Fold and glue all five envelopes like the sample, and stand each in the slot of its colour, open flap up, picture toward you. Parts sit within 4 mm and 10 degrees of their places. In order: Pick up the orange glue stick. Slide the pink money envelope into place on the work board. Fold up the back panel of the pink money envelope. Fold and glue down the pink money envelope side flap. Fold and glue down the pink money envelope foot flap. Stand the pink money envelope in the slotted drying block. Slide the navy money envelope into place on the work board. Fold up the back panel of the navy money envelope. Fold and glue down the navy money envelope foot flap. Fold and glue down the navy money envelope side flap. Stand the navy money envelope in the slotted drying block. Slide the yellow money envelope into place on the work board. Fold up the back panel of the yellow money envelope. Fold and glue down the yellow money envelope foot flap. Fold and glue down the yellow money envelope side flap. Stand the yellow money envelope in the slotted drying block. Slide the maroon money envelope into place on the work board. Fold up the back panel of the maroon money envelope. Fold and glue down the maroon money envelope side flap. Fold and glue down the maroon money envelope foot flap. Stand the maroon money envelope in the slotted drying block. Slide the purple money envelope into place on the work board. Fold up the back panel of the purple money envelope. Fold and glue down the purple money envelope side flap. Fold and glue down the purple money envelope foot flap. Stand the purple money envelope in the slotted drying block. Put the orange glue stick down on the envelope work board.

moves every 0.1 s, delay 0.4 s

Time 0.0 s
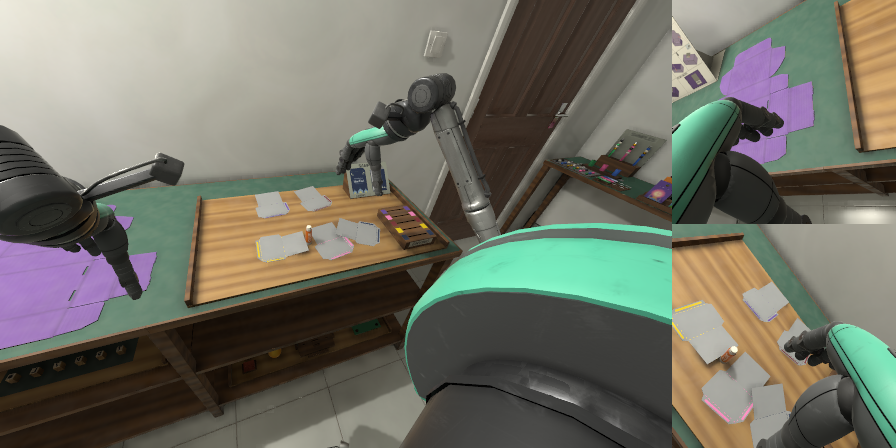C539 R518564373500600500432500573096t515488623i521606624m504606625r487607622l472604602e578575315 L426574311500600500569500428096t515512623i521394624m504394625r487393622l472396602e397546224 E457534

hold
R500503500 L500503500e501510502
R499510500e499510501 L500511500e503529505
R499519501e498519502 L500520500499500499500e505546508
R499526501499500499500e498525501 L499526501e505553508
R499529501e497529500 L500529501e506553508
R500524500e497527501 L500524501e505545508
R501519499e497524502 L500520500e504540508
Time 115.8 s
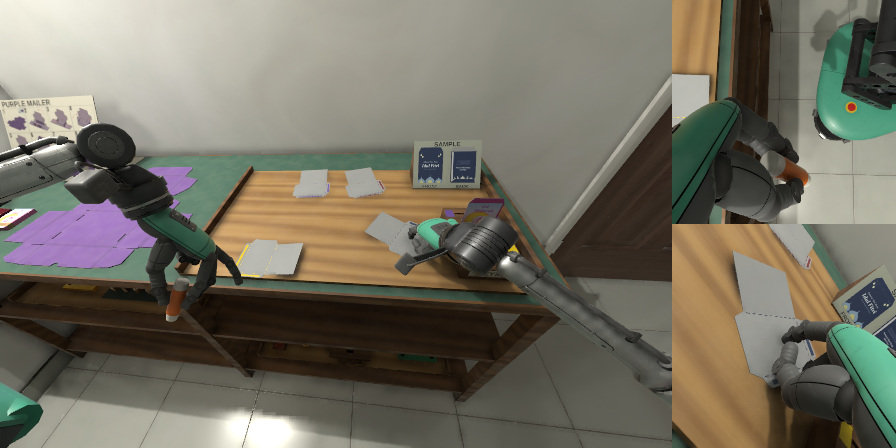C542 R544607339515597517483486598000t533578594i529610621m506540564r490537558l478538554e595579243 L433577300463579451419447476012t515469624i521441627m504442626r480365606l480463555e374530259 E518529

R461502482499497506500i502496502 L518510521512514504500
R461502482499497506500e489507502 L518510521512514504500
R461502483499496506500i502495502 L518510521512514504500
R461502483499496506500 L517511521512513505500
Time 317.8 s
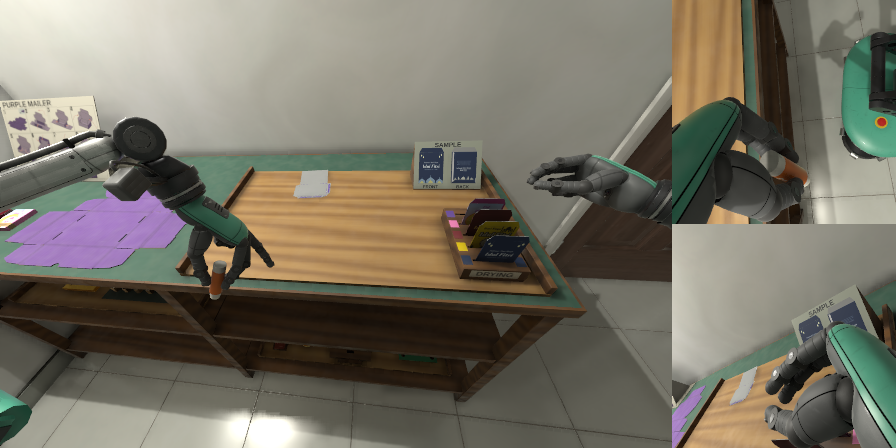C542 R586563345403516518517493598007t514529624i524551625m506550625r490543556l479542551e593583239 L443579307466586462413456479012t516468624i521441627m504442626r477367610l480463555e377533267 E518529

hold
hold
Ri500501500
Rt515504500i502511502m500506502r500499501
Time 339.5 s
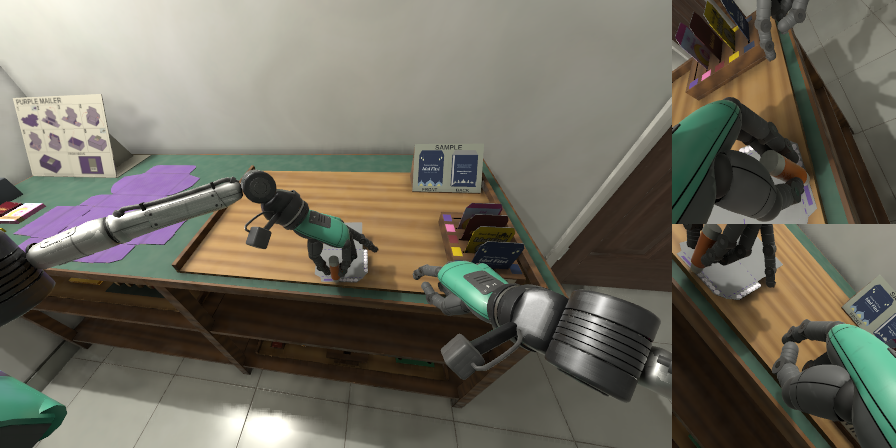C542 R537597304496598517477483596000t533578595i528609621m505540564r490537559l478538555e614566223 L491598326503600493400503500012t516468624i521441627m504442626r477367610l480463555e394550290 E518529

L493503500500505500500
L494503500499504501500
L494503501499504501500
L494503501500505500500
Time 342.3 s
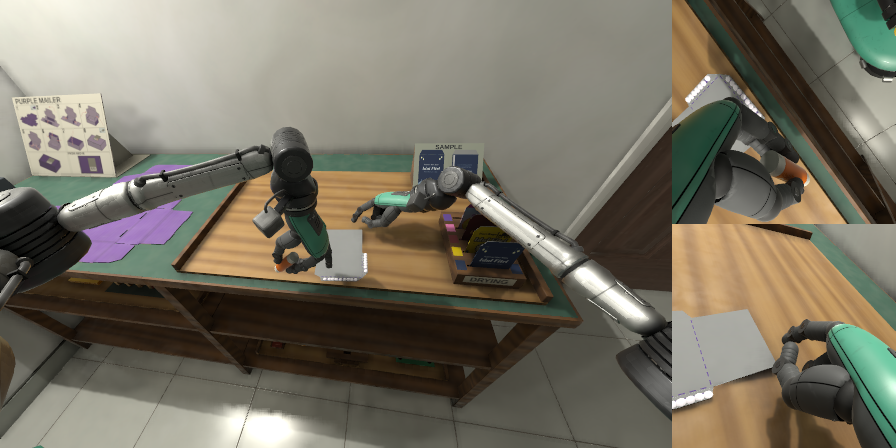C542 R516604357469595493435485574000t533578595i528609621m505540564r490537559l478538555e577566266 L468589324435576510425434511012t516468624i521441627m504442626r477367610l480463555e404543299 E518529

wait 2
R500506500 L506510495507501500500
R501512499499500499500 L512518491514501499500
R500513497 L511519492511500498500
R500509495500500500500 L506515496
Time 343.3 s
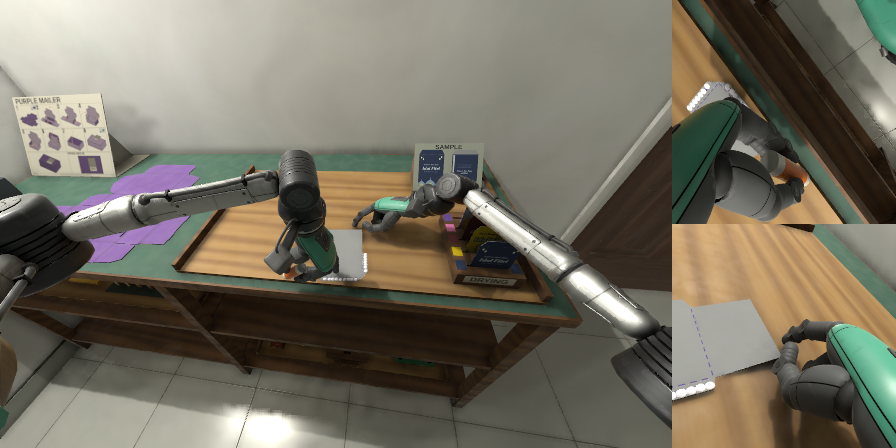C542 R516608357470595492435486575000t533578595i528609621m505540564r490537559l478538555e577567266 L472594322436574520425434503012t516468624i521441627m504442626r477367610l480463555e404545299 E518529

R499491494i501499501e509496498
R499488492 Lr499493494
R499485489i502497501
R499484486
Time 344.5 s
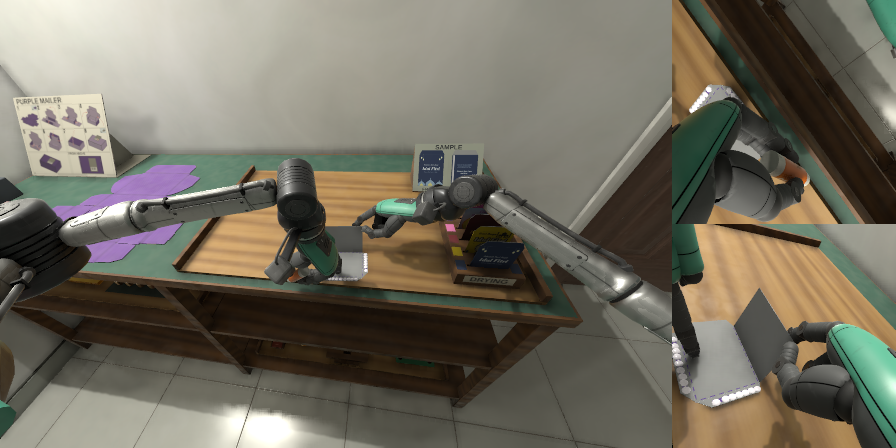C542 R515598343470595493435485575000t533578595i530608622m505540564r490537559l478538555e590567258 L473596322439576521422437501012t516468624i521441627m504442626r477370611l480463555e403546298 E518529

R499508486e507501491
R499508490 L499503500
R500505494 L499497498
R500504497 L498488495r501498498
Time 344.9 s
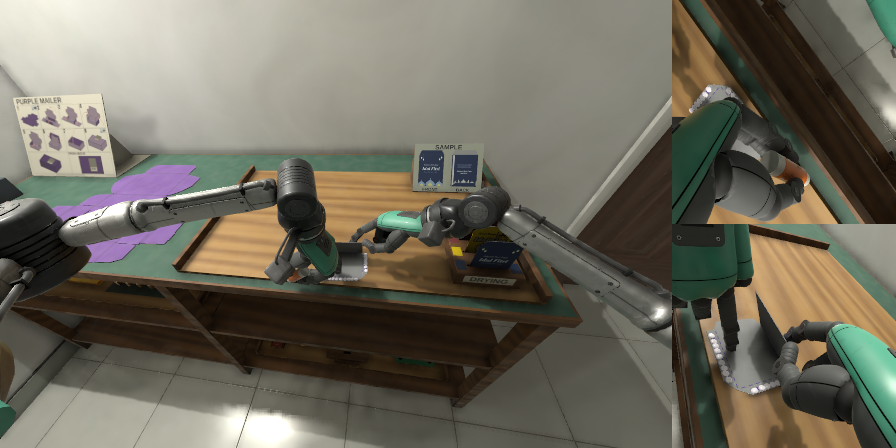C542 R515598332470595493435485574000t533578595i529609621m505540564r490537559l478538555e595569252 L473596322439576521422437501012t516468624i521441627m504442626r477370611l480463555e403546298 E518529

R500502499 L495481491
R500503498 L492480487
R500505496 L490483488
R500508495 L491487492
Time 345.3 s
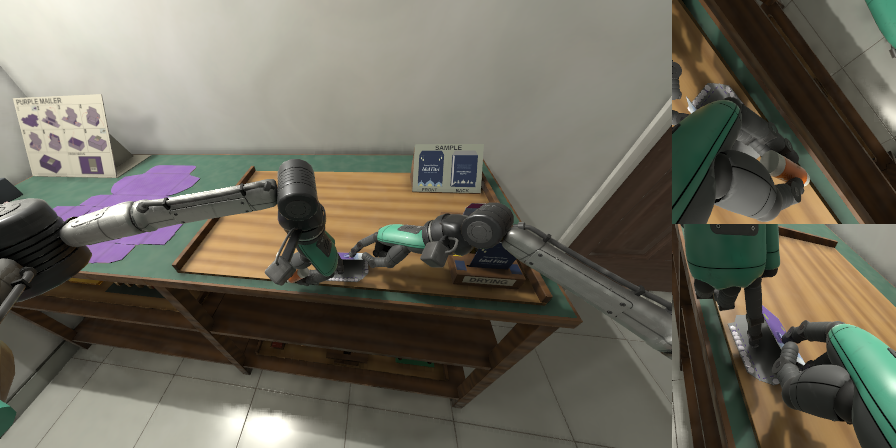C542 R514601327470595492435485574000t533578595i529610621m505540564r490537559l478538555e598570249 L472596322438576521423436502012t516468624i521441627m504442626r475364606l480463555e403546298 E518529

R499512496 L494493496
R499515496 L498498500499500501500
R500515497 L501500507494502501500
R500513499 L504501514489503501500
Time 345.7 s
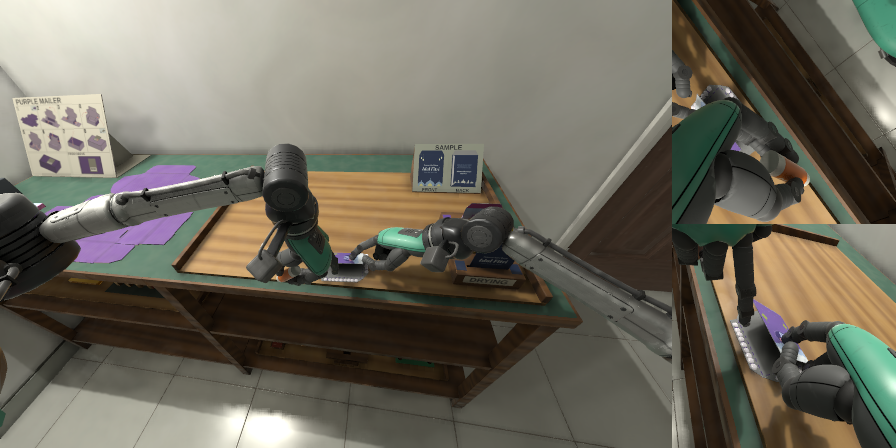C542 R514603326470595492435485574000t533578595i529610621m505540564r490537559l478538555e598571248 L470588317437575521424435502012t516468624i521441627m504442626r476364606l480463555e401543297 E518529

R500508500 L505502517487504502500
R500504499 L505502517487504502500
R500503492 L504501517487504502500
R500503485i498497501 L504501517488504501500
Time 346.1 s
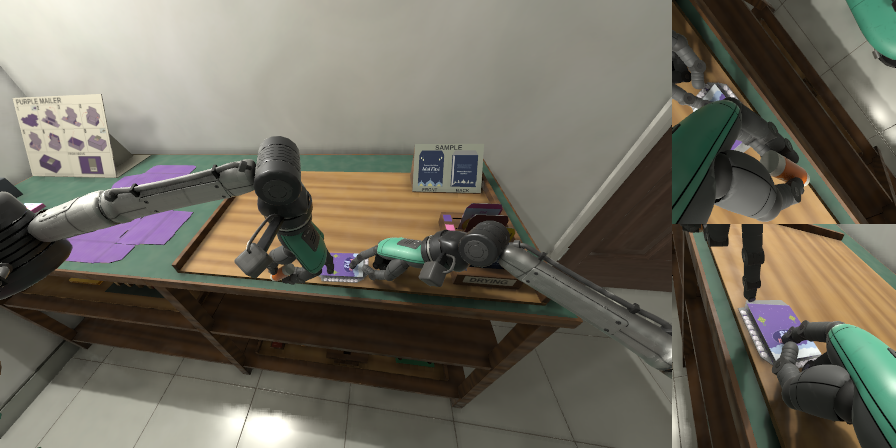C542 R514609325470595492435485574000t533578595i529610621m505540564r490537559l478538555e598573246 L468586317436575519425435505012t516468624i521441627m504442626r476364606l480463555e401542297 E518529

R500503481 L505501516488504501500
R501502481 L505502515488504502500
R501502487i499493503 L504509510
L502515504
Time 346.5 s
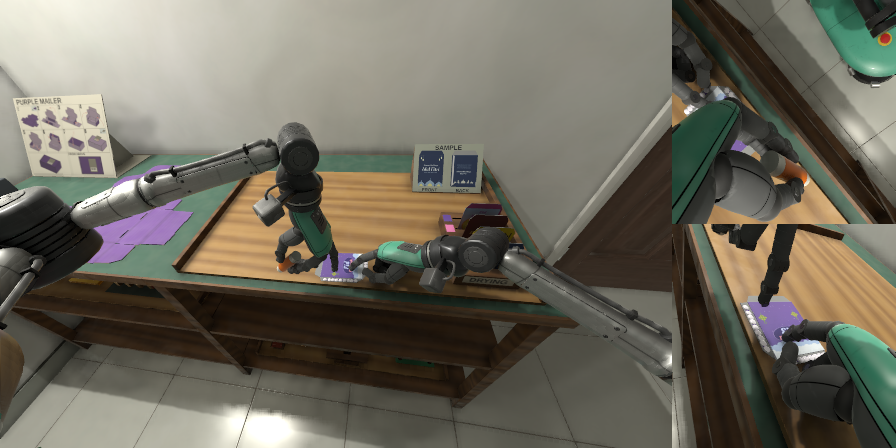C542 R514610324469595493435484574000t533578595i530613620m505540564r490537559l478538555e598574244 L470587324435576508427435522012t516468624i521441627m504442626r476364606l480463555e407544301 E518529

Ri499492503 L501516500500500500500e500502500
R499500499i499491503 L500513499
R499494499i499490503 L500508499
R498488498500501499500i500490503 L499507499
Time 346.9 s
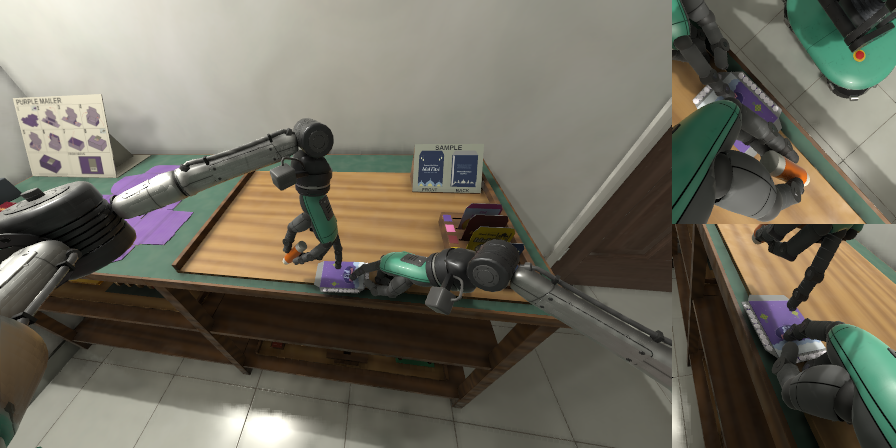C542 R514610317469595493435484574000t533578595i529614620m505540564r490537559l478538555e601574240 L472589330434575499430439536012t516468624i521441627m504442626r476364606l480463555e415545305 E518529

R493488494504505497500 Lr498497497
R489492488508510494500i501503499
R486496483510512493500i501506499e501506492
R485498483512512494500e496511492
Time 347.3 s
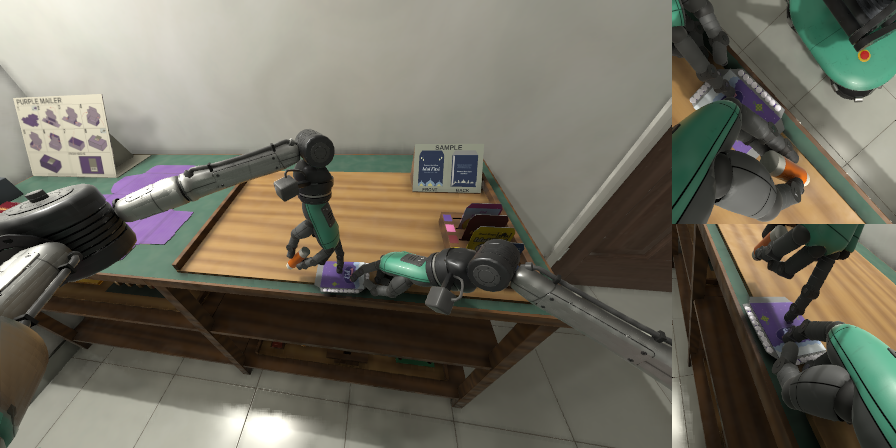C542 R514609317469595493435484574000t533578595i528609621m505540564r490537559l478538555e601574241 L473593330436577499428440535012t516468624i521441627m504442626r477366607l480463555e414546305 E518529

R485501484512512494500i500503499 Lr497497497
R486503484512513494500
R486504485512513493500
R486504485512513493500
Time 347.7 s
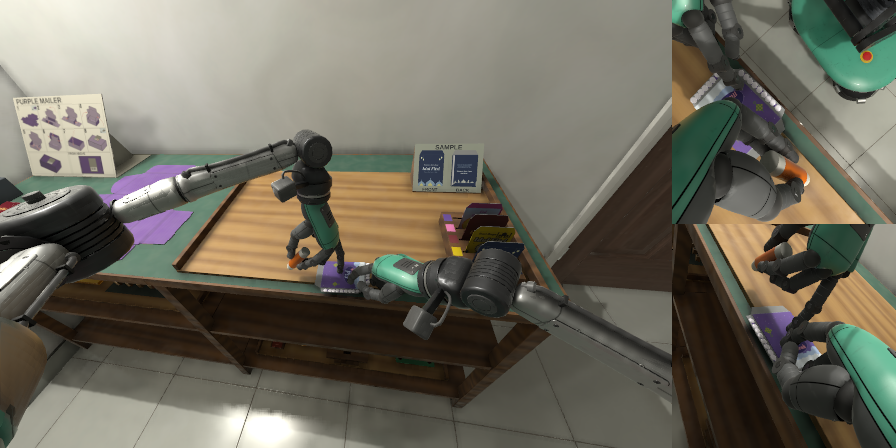C542 R510606313476597506443481580000t533578595i529607622m505540564r490537559l478538555e602575239 L473593330437577499427441535012t516468624i521441627m504442626r478366607l480463555e414546304 E518529

R486505485512513493500
R487505486511512494500
R491502492507508496500
R497501498503503498500
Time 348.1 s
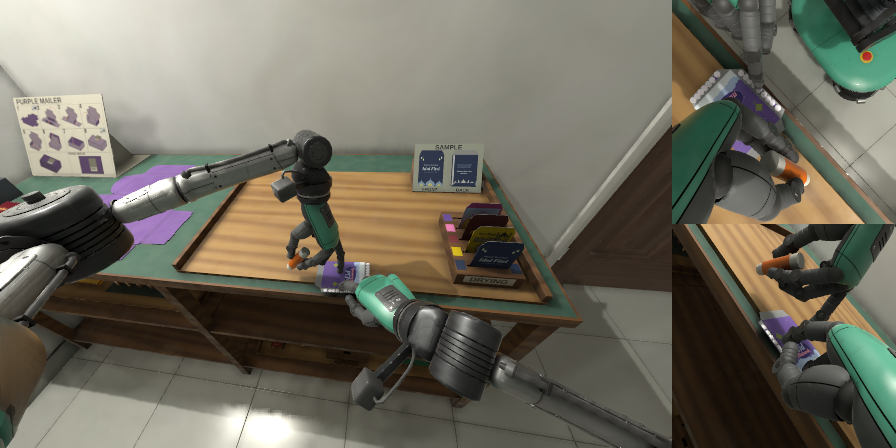C542 R505607306488596526457471585000t533578595i529610621m505540564r490537559l478538555e596584235 L473593330437577499427441535012t516468624i521441627m504442626r478366607l480463555e414546304 E518529

Re501498503
hold
hold
hold
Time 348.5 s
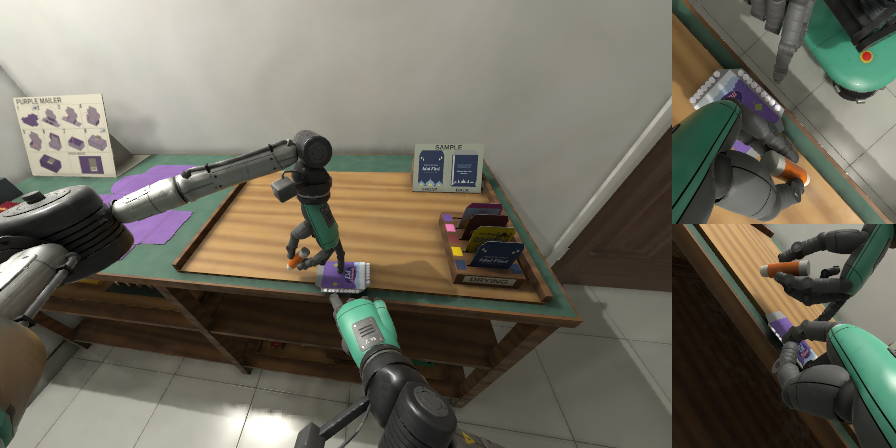C542 R500608301501592540468462587000t533578595i529610621m505540564r490537559l478538555e587592232 L473593330437577499427441535012t516468624i521441627m504442626r477365606l480463555e414546304 E518529

hold
hold
R500500502
hold
R500500501
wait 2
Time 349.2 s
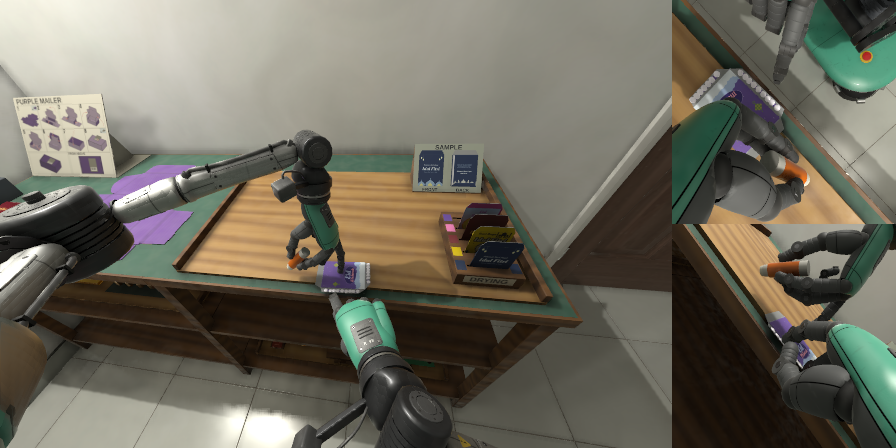C542 R500608301501591541468462587000t533578595i529610621m505540564r490537559l478538555e587592233 L473593330437577499428441535012t516468624i521441627m504442626r477365606l480463555e414546304 E518529

R504507502
R507513504
R505515504
R502514503
R501509504
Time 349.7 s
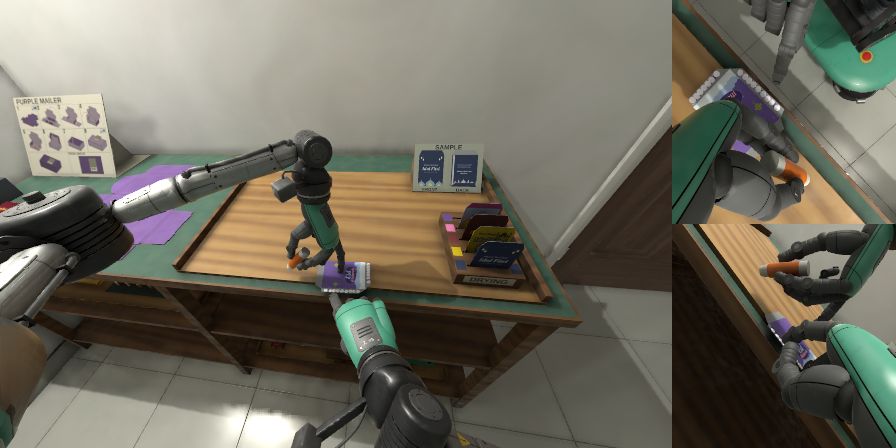C542 R500608302501591541468461587000t533578595i529610621m505540564r490537559l478538555e587592233 L473593330437577499428441535012t516468624i521441627m504442626r477365606l480463555e414546304 E518529

R501503506
R501500507
R500499507
R500497505
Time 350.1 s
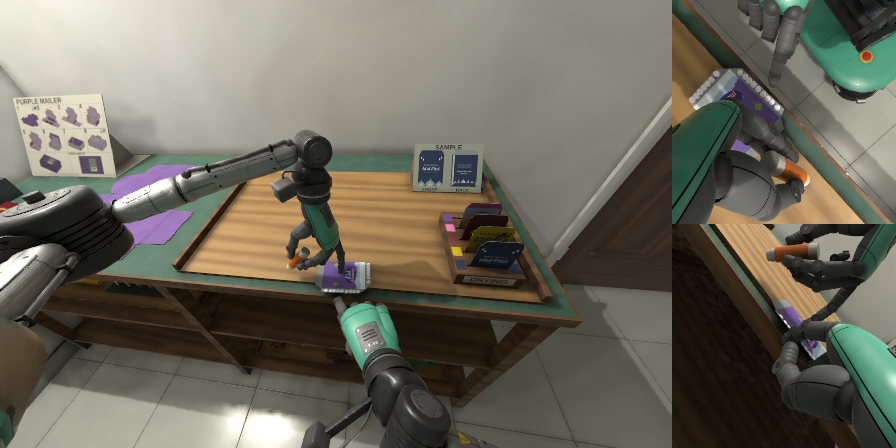C542 R502614303501591541468462587000t533578595i529610621m505540564r490537559l478538555e588592231 L473593330437577499428441535012t516468624i521441627m504442626r477365606l480463555e414546304 E518529

R501496503
R501497502
hold
hold
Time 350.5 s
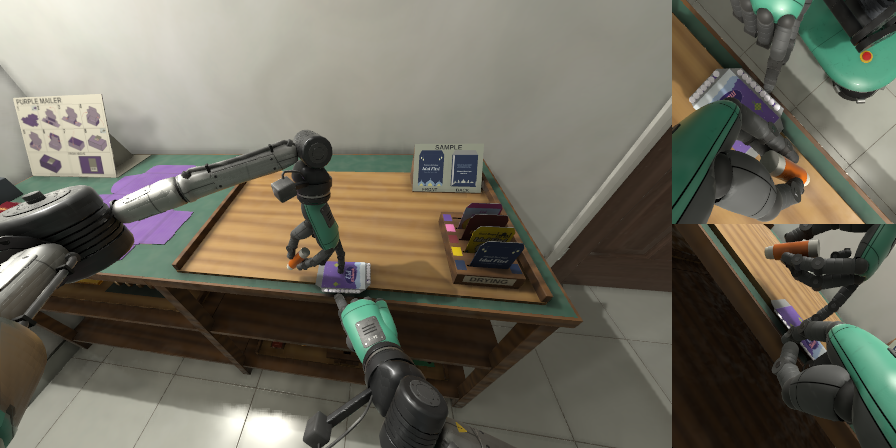C542 R502614305501591541468461587000t533578595i529610621m505540564r490537559l478538555e588592231 L473593330437577499428441535012t516468624i521441627m504442626r477365606l480463555e414546304 E518529

hold
hold
R501499502i499502500
R501498503
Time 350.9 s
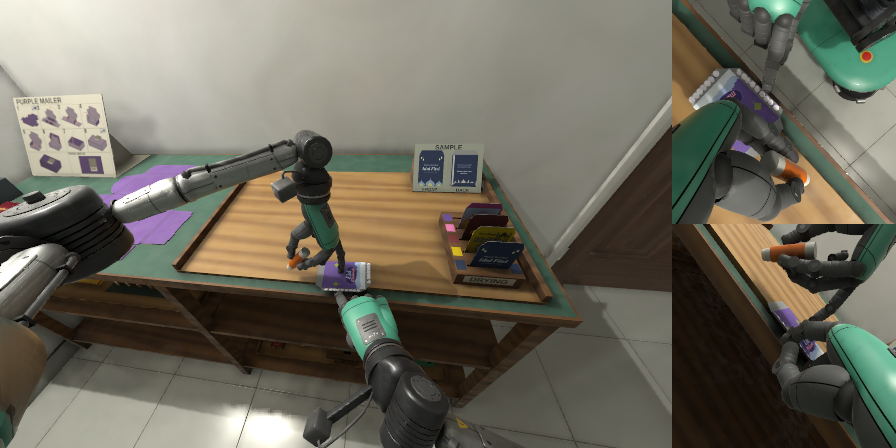C542 R502613306501591541468462587000t533578595i529609621m505540564r490537559l478538555e588592232 L473593330437577499428441535012t516468624i521441627m504442626r477364606l480463555e414546304 E518529

R501497504
R501497503i499502499
R501497503i499501499
R501496504i500503499
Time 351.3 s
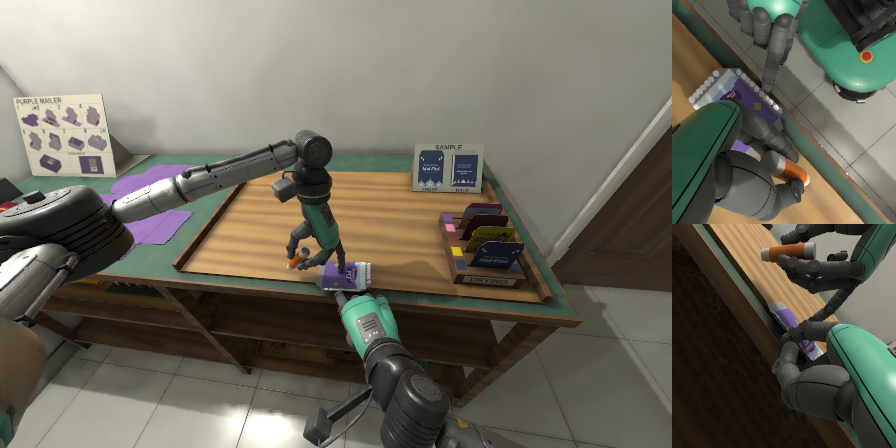C542 R502613306501591541468461587000t533578595i529610622m505540564r490537559l478538555e588592232 L473593330437577499428441535012t516468624i521441627m504442626r477364606l480463555e414546304 E518529

R501496504i500502499
R501497505i499504499
R500499505i499503499
R500499505i499502499
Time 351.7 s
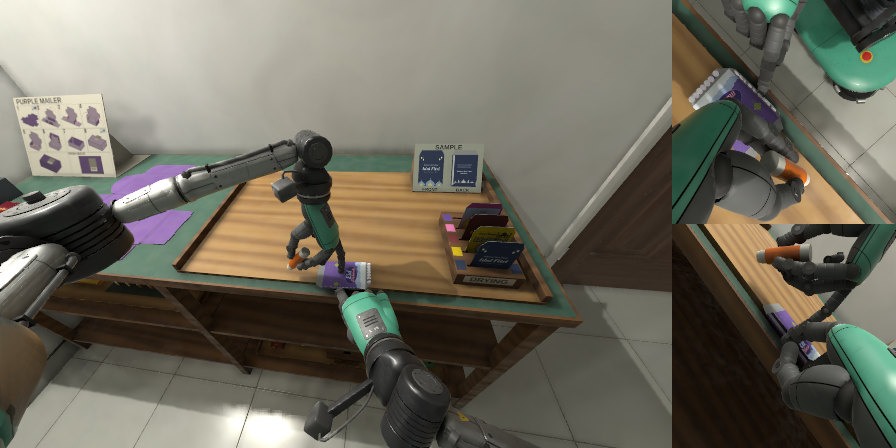C542 R503612307501591541468462587000t533578595i529608622m505540564r490537559l478538555e588591233 L473593330437577499428441535012t516468624i521441627m504442626r477364606l480463555e414546304 E518529

R500500505
R501502506
R501504504e501498503
R500505503i501500500e501498502
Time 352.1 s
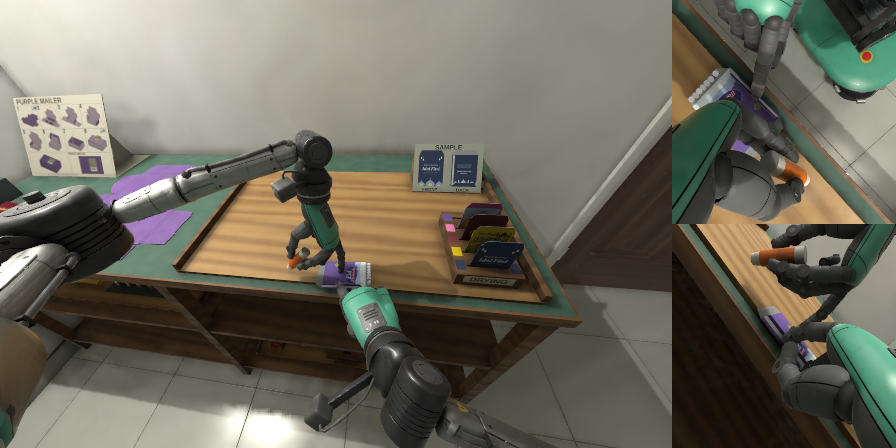C542 R503610309501591541468461587000t533578595i528612621m505540564r490537559l478538555e588591234 L473593330437577499428441535012t516468624i521441627m504442626r477364605l480463555e414546304 E518529

R500506502
R500505500i501498500
R500504500
Ri500497501
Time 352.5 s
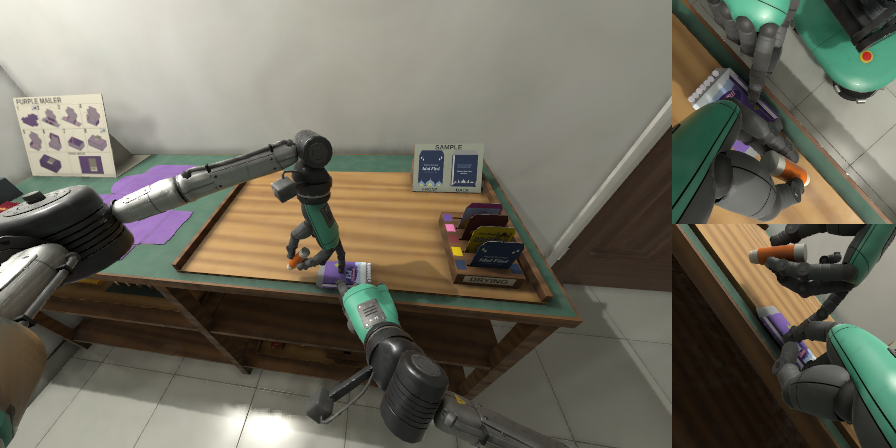C542 R503611310501591541468461587000t533578595i528612621m505540564r490537559l478538555e588590235 L473593330437577499428441535012t516468624i521441627m504442626r477364605l480463555e414546304 E518529

Ri501498501
R500502500
Ri501497501
Ri501496502
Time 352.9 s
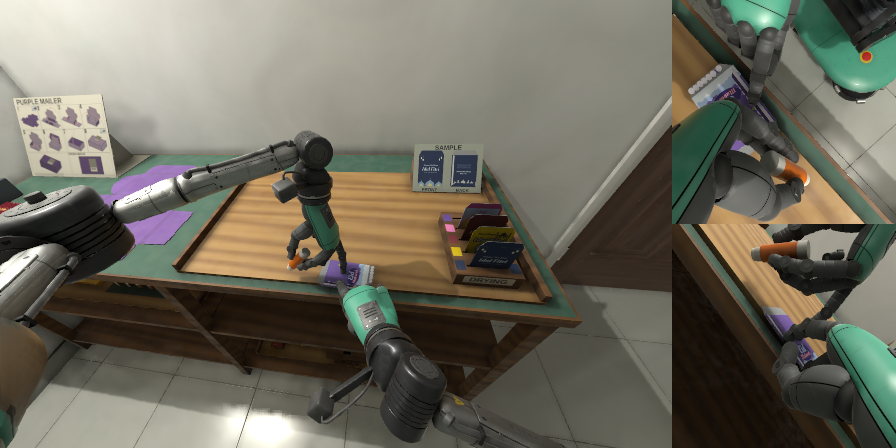C542 R503612311501591542469461586000t533578595i529613619m505540564r490537559l478538555e588590235 L473593330437577499428441536012t516468624i521441627m504442626r476361602l480463555e414546304 E518529

R500501500
R499494501i501496502
R500488501499500500500i501494502
R506489503497500506500
R514495505494501512500i499500500
R518499507493502516500
R517500509493502516500i499502499
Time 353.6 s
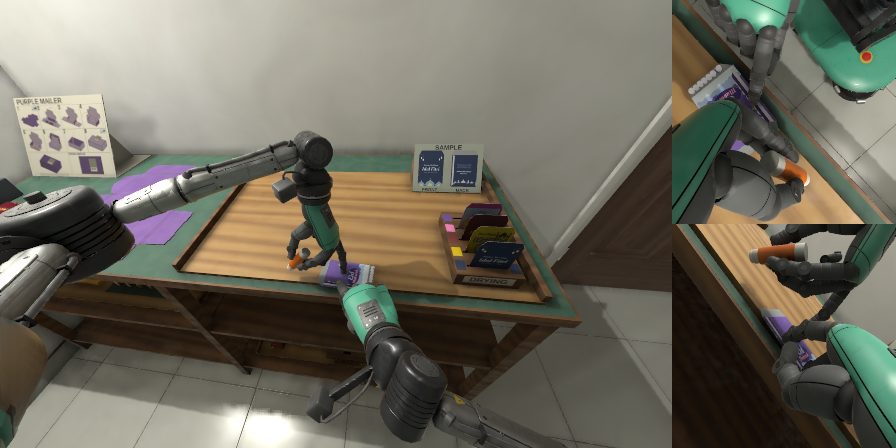C542 R503611311501591541469461587000t533578595i529610621m505540564r490537559l478538555e588590235 L473593330437577499428441536012t516468624i521441627m504442626r476361602l480463555e414546304 E518529

R514502512493501516500
R510503516493501516500i500501500
R508503517493502516500
R508504517493502515500
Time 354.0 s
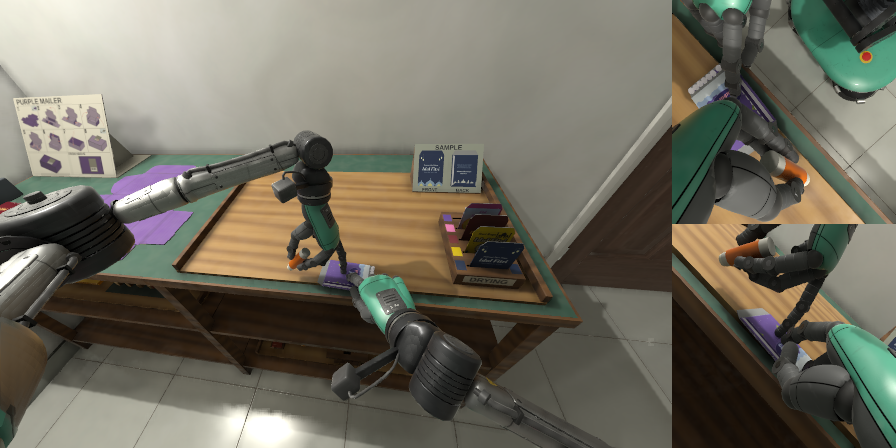C542 R508609312485593534477463590000t533578595i529609622m505540564r490537559l478538555e593588232 L473593330437577499428441536012t516468624i521441627m504442626r476361602l480463555e414546304 E518529

R505508511496501509500
R502511504 L498503500
R499509500500500501500 L498496500
R500504500 L498489500
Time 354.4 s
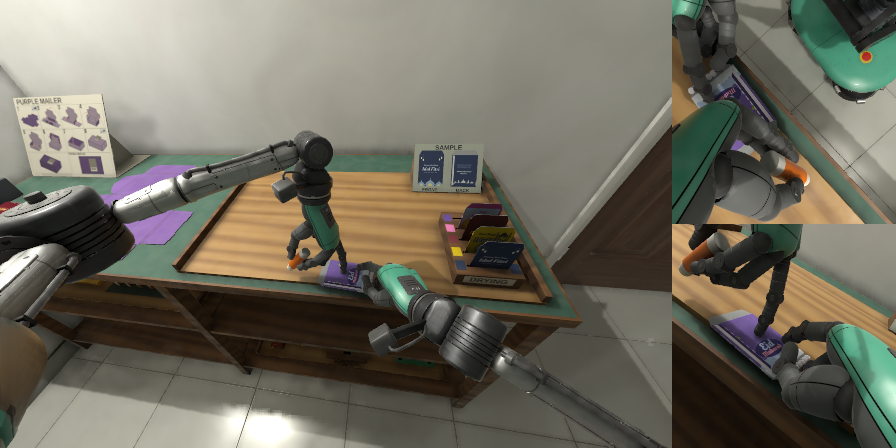C542 R511610318465590525487468594000t533578595i529610621m505540564r490537559l478538555e597586229 L473593330437577499428441536012t516468624i521441627m504442626r476360602l480463555e414546304 E518529

R500503500 L501489498r499502502
R500502499499499499500 L502493495r500501501
R501502495499496499500i499498501 L503497493
R503503491499492499500 L502498494
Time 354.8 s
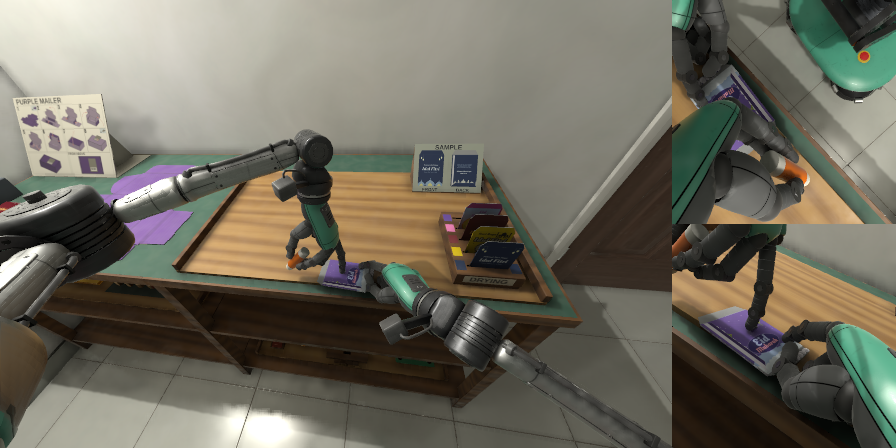C542 R512613320459588524489469595000t533578595i529611621m505540564r490537559l478538555e597586228 L472592330435576499428440536012t516468624i521441627m504442626r475362603l480463555e414546304 E518529

R504502488499489500500i499497501r500501499 L503498493
R504502487499489500500e518481501 L503498493
R503503487499489500500i499496501e516480502 L503498493
R503503489499489499500i499495501e513482501 L502499494
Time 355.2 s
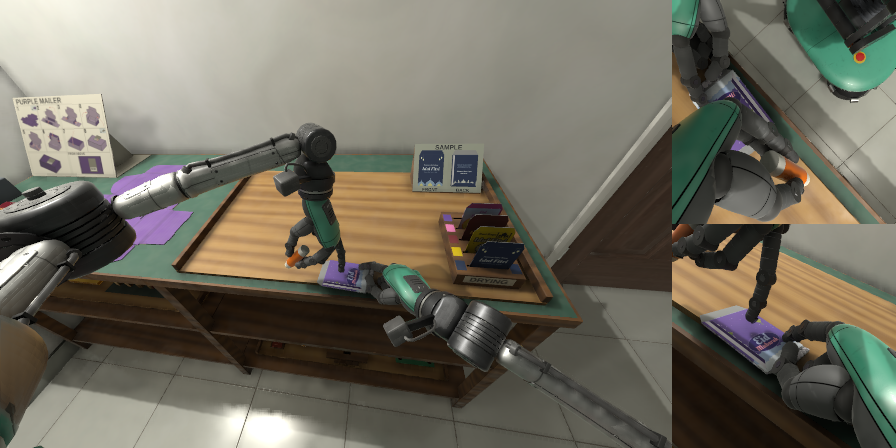C542 R512613319458588522485469594000t533578595i529612621m505540564r490537559l478538555e598585228 L473589328434575499430439536012t516468624i521441627m504442626r475363605l480463555e415545305 E518529

R502502492499493499500i499495502e508489500 L501505497
R501502496i499494502 L500512499
R500503499499499500500 L500514500
R500501500r500499500 L500512500
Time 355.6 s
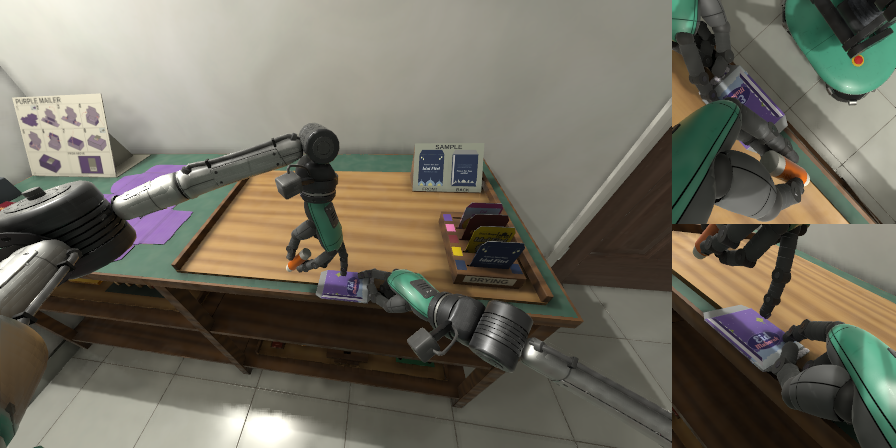C542 R513613314455588516471469590000t533578595i529612620m505540564r490538558l478538555e605578228 L474588325434575499430438536012t516468624i521441627m504442626r475363605l480463555e415545305 E518529

R499494499i499494502 L499508500
R500488498
R510486494i500498501 Lr498498498
R520490488i501503499
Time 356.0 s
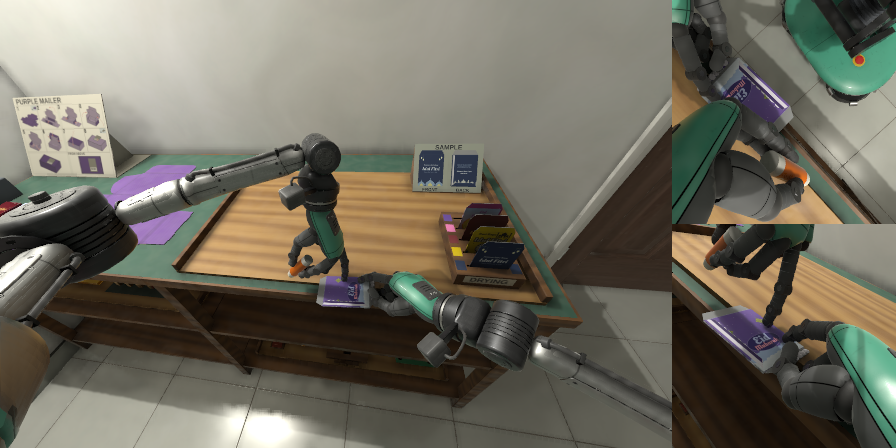C542 R514613313454588514467469589000t533578595i529611621m505540564r490538558l478538555e607575228 L475592325434575499429439536012t516468624i521441627m504442626r476364605l480463555e415546304 E518529

R525498484i501504499
R525504485 Lr497498498
R516504491
hold
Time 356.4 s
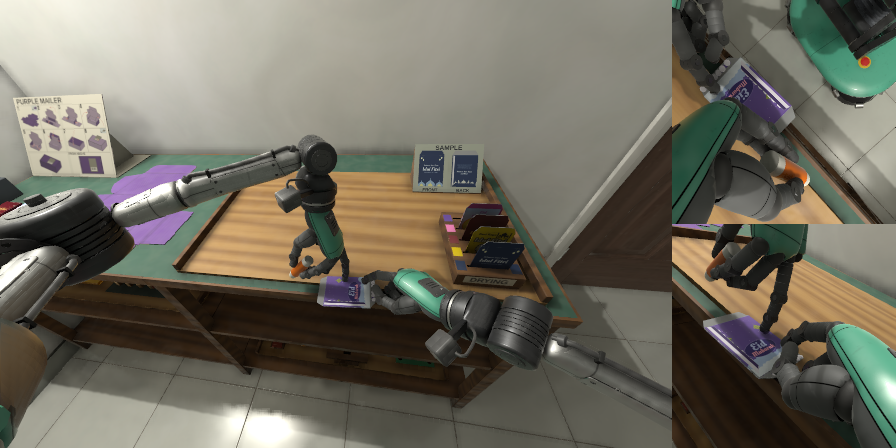C542 R516608311455588513467470589000t533578595i528606622m505540564r490537558l478538555e609573227 L475593325436577499428441535012t516468624i521441627m504442626r477364606l480463555e414547304 E518529

hold
hold
R501507500
R502513500
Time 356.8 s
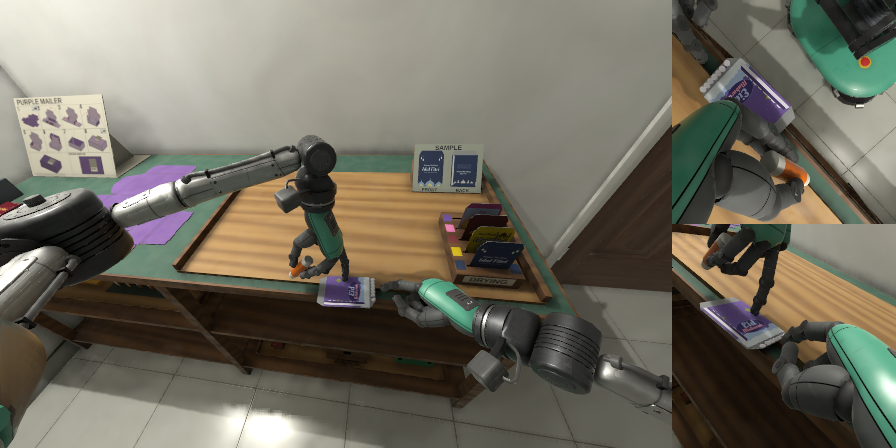C542 R524609306455588513466470589000t533578595i529610621m505540564r490537558l478538555e615567219 L475593325436577499428441535012t516468624i521441627m504442626r476364606l480463555e413547304 E518529

R501514500
R499510500
R496506501
R494502501
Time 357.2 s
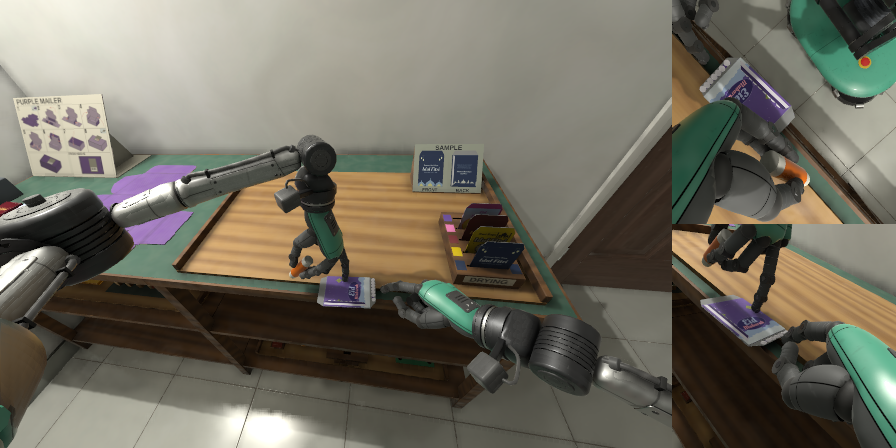C542 R525611306455588513466470589000t533578595i529610621m505540564r490537558l478538555e615567219 L475593325437577499427441535012t516468624i521441627m504442626r476364605l480463555e413547304 E518529

R494500501
R495499501
R496497501
R498496501
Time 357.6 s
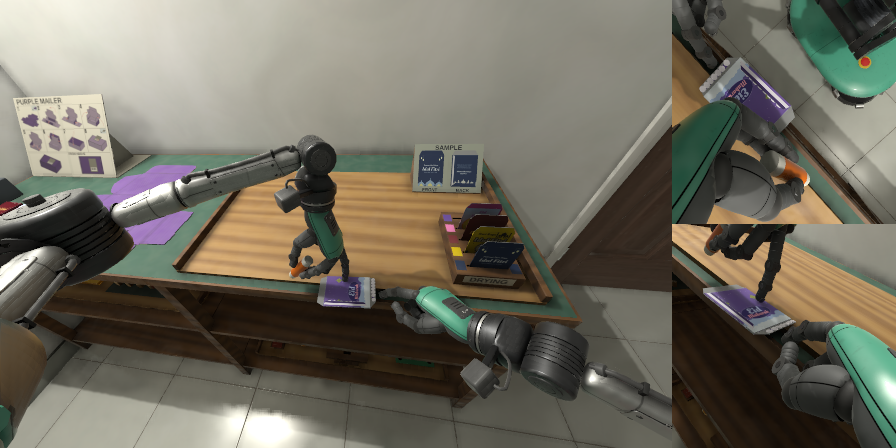C542 R524614306455588513466470589000t533578595i529610621m505540564r490537558l478538555e614569218 L475593325437577499427441535012t516468624i521441627m504442626r476364605l480463555e413547304 E518529

R498495501
R497494501
R495494501i501502499
R495495501
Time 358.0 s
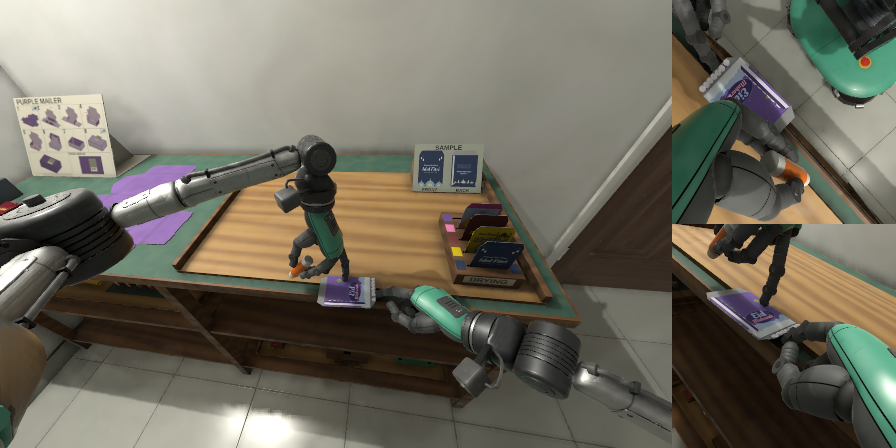C542 R522614306455588513466470589000t533578595i528609622m505540564r490537558l478538555e613571219 L475593325437577499427441535012t516468624i521441627m504442626r476364605l480463555e413547304 E518529

R494497501
R493498501
R494500501
R495502501i501501500
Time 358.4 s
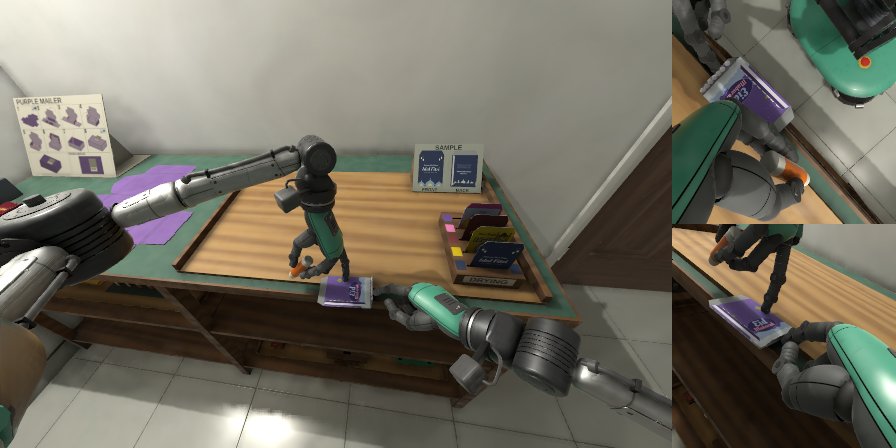C542 R520611306455589513466470589000t533578595i528608622m505540564r490537558l478538555e612571220 L475593325437577499428441535012t516468624i521441627m504442626r476363605l480463555e413547304 E518529

R496504501
R497505501
R498506500i501500500
R499506500i500499500
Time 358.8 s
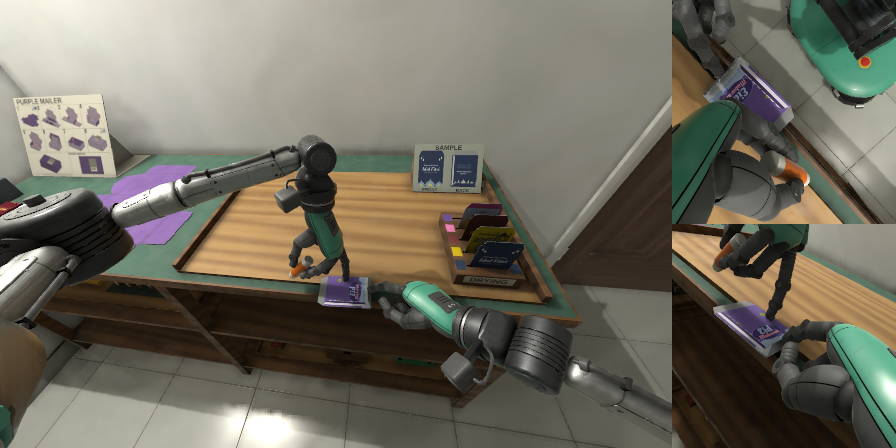C542 R518611306455588513466470589000t533578595i529610621m505540564r490537558l478538555e611573221 L475593325437577499428441535012t516468624i521441627m504442626r476363605l480463555e413547304 E518529

hold
Ri499497501
R500495501
R498488501499501499500
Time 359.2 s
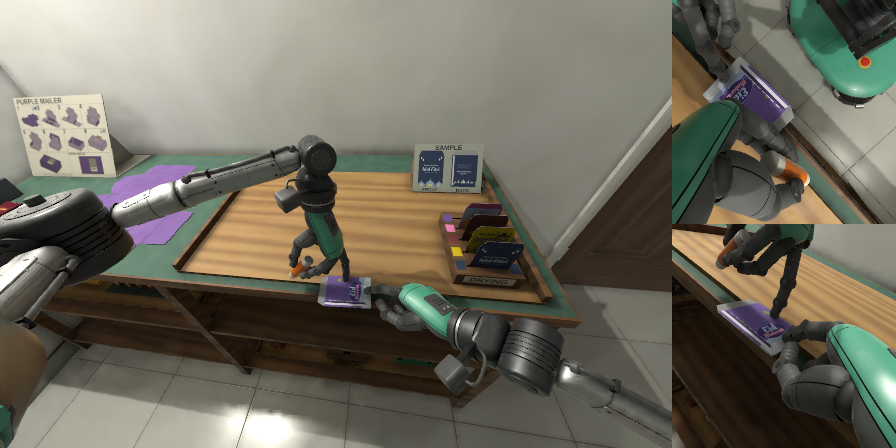C542 R517612306455588513466470589000t533578595i530612621m505540564r490537558l478538555e610574222 L475593325437577499428441535012t516468624i521441627m504442626r476363604l480463555e413547304 E518529

R494483499501504497500e498502503
R491483496503508496500e493510501
R489488495505511494500
R488495495506513493500
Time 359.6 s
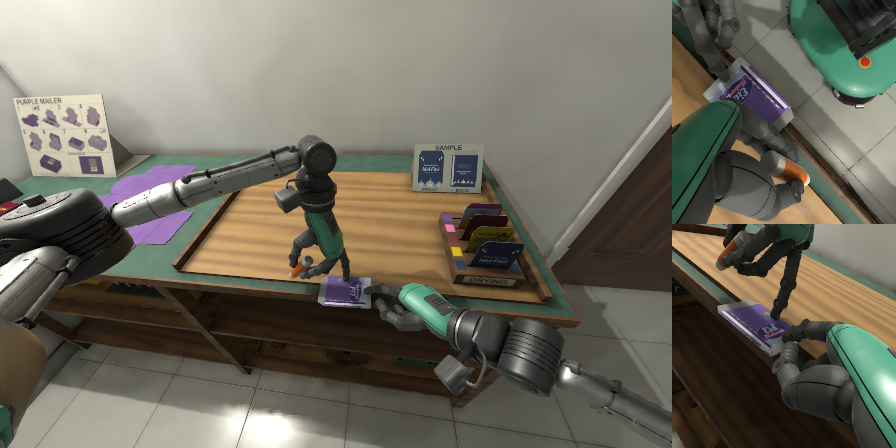C542 R517611306455588513467470589000t533578595i529610621m505540564r490537558l478538555e610574222 L475593325437577499427441535012t516468624i521441627m504442626r476363604l480463555e413547304 E518529

R487499496507515493500
R487500495506515494500
R487500495506514493500
R487500495506514493500
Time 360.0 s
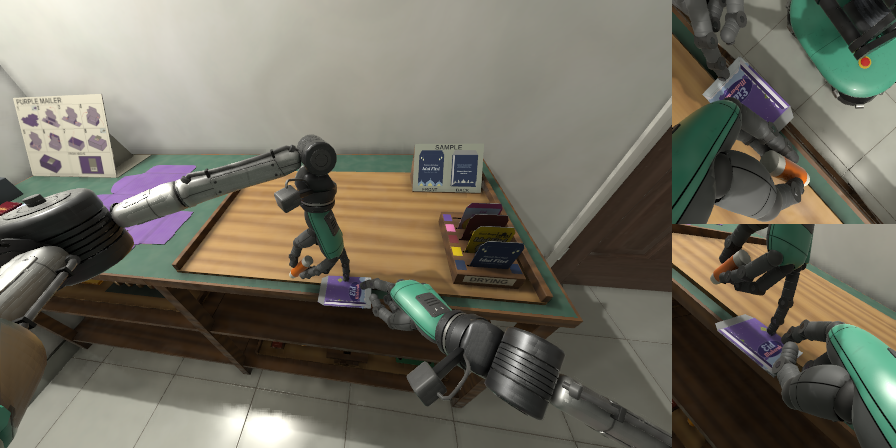C542 R513605305463590523476467591000t533578595i529609621m505540564r490537558l478538555e607578222 L475593325437577499427441535012t516468624i521441627m504442626r476362604l480463555e413547304 E518529

R487500495507514493500
R487500496507514493500e467519506
R487500496506514493500e466516508
R487500496506515493500e464514507
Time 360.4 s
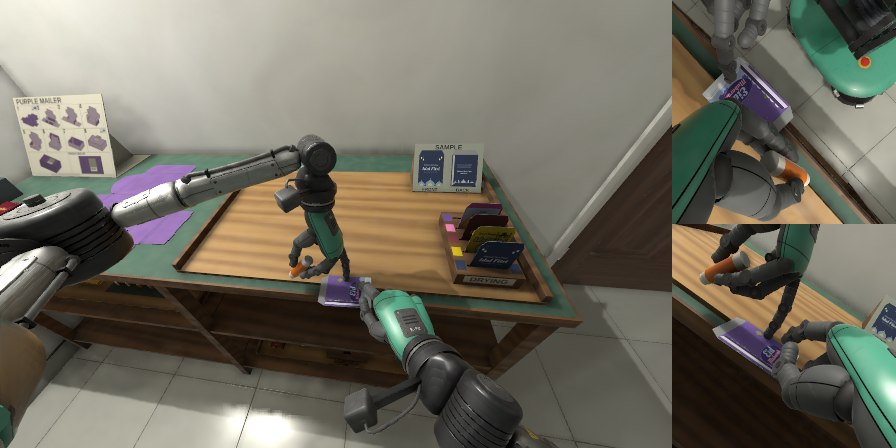C542 R508605303479590537492460591000t533578595i529609621m505540564r490537558l478538555e596590222 L475593325437577499428441535012t516468624i521441627m504442626r476362604l480463555e413547304 E518529

R487500495506515493500
R488500496506513493500
R492501498503508495500
R498500500501503498500
